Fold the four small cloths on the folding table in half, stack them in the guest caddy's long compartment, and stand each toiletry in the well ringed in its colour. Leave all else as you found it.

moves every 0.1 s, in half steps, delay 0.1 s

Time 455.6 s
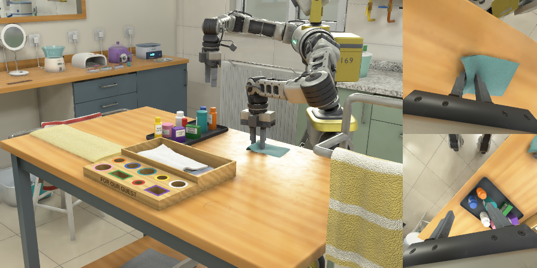C517 R508590705500600499525499403075e534536773 L549632640505600496585494448023e582566580

L511506493
L509506494497500495492
L513506493493500487491
L511506493490500484495
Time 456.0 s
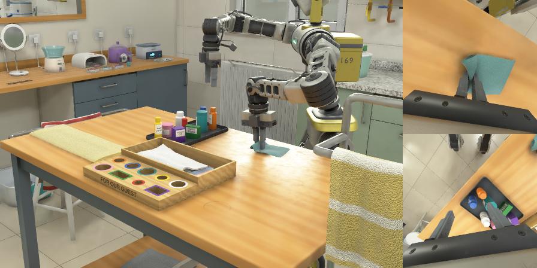C517 R508590705500600499525499403075e534536773 L551632639509599494585489448009e582566580

hold
L509506494497500495500
hold
hold
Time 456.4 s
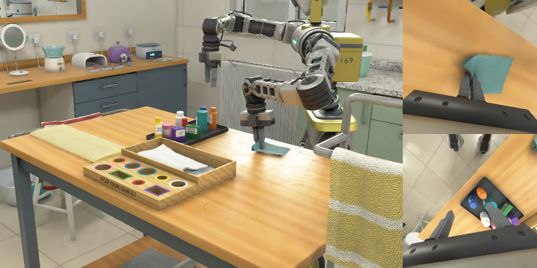C517 R508590705500600499525499403075e534536773 L551632639514599491584484448004e580569582

L507506496497500497490
hold
hold
L506488492500500500500
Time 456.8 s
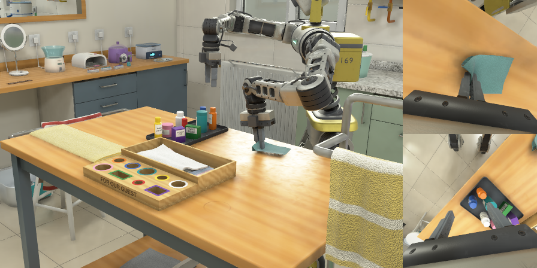C517 R508590705500600499525499403075e534536773 L551632639514599491584483449004e580569582

L505470488500500502500
L495456489503500505500
L491452488503502505500
L488452484503502505500
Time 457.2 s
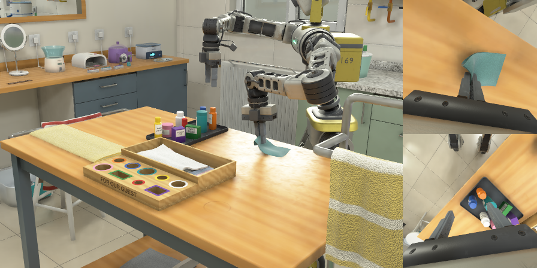C517 R508590705500600499525499403075e534536773 L551626637512599492585486449004e582564580

L485452481503500505500
L478452479503500505500
L472456478503500505500
L468460477503500505500
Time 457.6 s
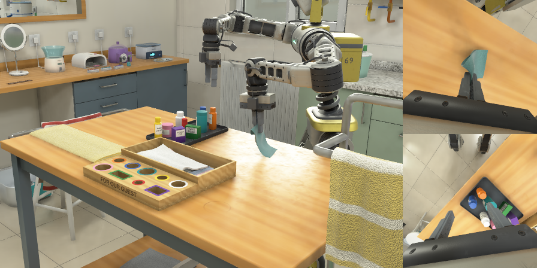C517 R508590705500600499525499403075e534536773 L547614632507600495585491448004e586556578

L464464478503500505500
L462470478503500505500
L462474478503500505500
L462476480503500505500
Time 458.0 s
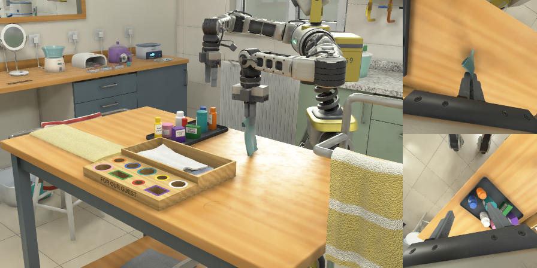C517 R508590705500600499525499403075e534536773 L539607627503600498585496447004e588553577

L467480483501500506500
L482488492501500504500
L493496498
hold
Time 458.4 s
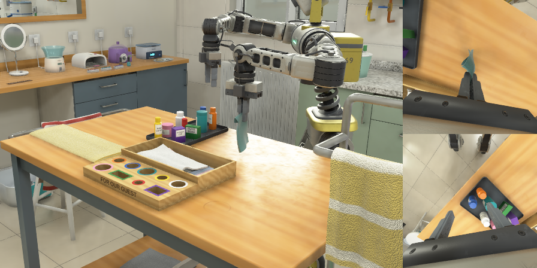C517 R508590705500600499525499403075e534536773 L533603625500600499585499447004e587552577

hold
hold
hold
hold
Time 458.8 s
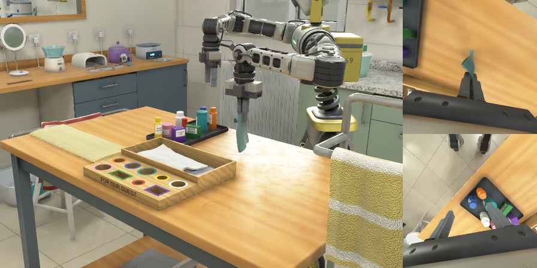C517 R508590705500600499525499403075e534536773 L533603625500600499585500447004e587553577

hold
hold
L482492494500502500500
L462484489500504500500
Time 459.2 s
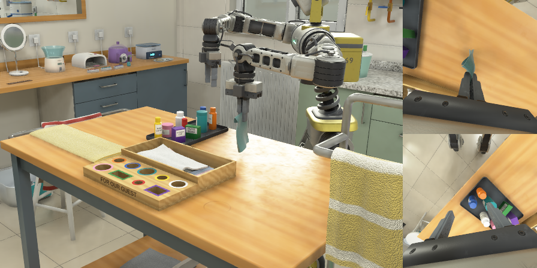C517 R508590705500600499525499403075e534536773 L533603624500600499585499447004e587553577

L451480485500506500500
L449478484500506502500
L449478484500506502500
L446478482500506500500
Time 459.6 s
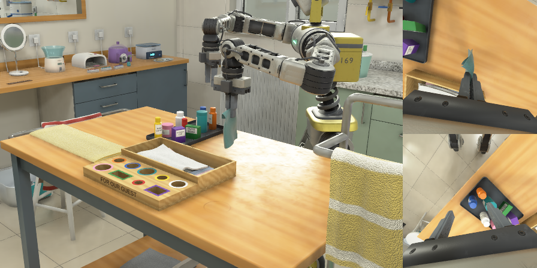C517 R508590705500600499525499403075e534536773 L524599622500600500583500444004e580557579

L442480481500504500500
L438484482498504500500
L436488483498506500500e452504522
L436492481500506500500e457490519
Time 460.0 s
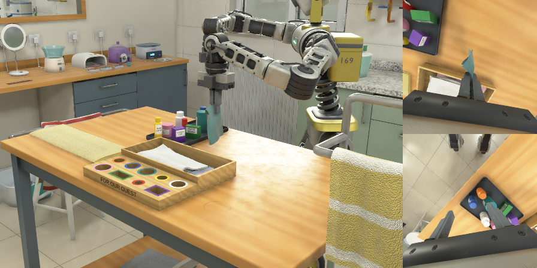C517 R508590705500600499525499403075e534536773 L509594617500600500580499441004e570562584

L435496479500506502500e458490521
L434498481499506502500e458488523
L434500481499506502500e457486525
L434502481500506502500
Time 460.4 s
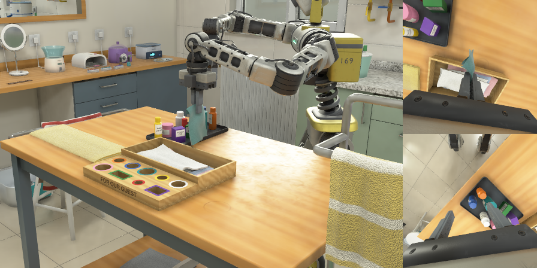C517 R508590705500600499525500403075e534536773 L494593613500600499578499437004e560560589

L436502481
L436502483498504500500
L438504484498506500500
L440504484
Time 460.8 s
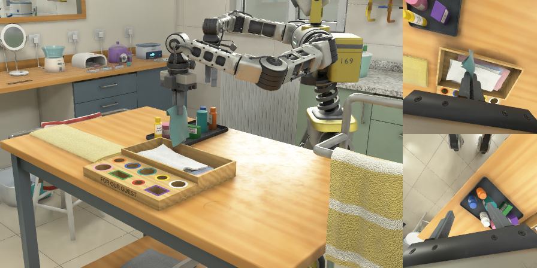C517 R508590705500600499525500403075e534536773 L480594609500600499575499434004e550558597

L442506483500502502500
L446514482
L461526485
L474534488
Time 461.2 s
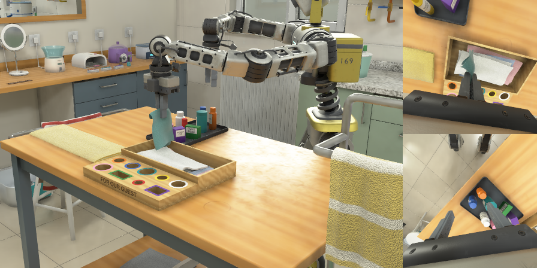C517 R508590705500600499525499403075e534536773 L468596605500600500574500433004e539555608

L487524491
L499510494
L510514491
L520526483
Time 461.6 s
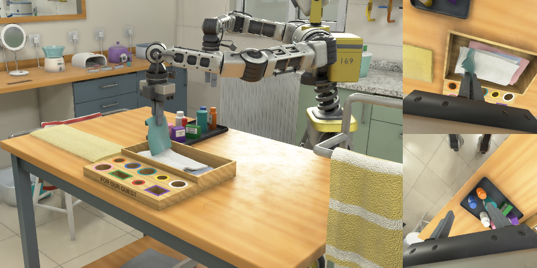C517 R508590705500600499525499403075e534536773 L466600603500600499574500433004e537555611

L528534473506500507500
L532534470514502513500
L532534472516502517500
L529532474514500517500
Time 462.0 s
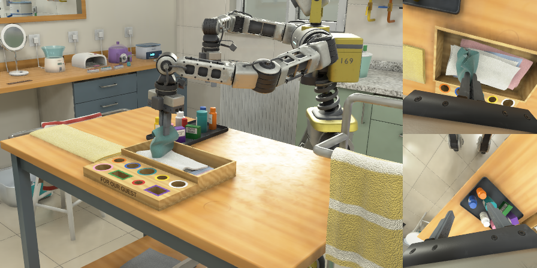C517 R508590705500600499525499403075e534536773 L472608597493600505574509433004e546561601

L525530477514500515500
L522530480514500513500
L519528483514500513500
L517526486512500514500
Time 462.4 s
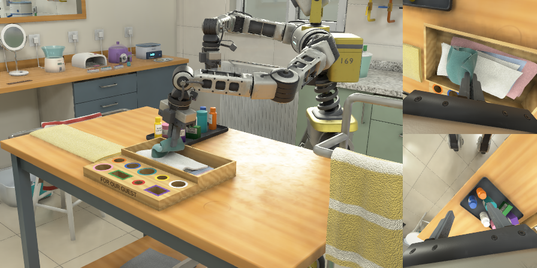C517 R508590705500600499525499403075e534536773 L478615593482597516572524435004e558566591

L515524486511500512500
L512522489511500510500
L508518492508500508500
L505514495506500507500
